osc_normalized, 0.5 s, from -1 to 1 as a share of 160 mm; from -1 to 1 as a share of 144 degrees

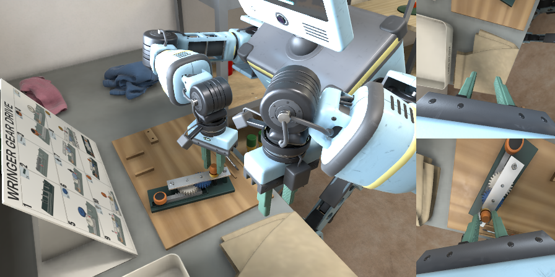R 444 18 888, 0 0 -100, 41 -91 0, 27. L 483 270 1023, 0 0 -100, -100 9 0, 40. Base. Camera 766 516 1466, -41 -66 -64, -83 56 -4

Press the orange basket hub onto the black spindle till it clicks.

[-0.006, 0.000, 0.088, 0.000, 0.000, 0.000, 0.50, 0.000, 0.000, 0.000, 0.000, 0.000, 0.000, 0.27, 0.000, 0.000, 0.000]
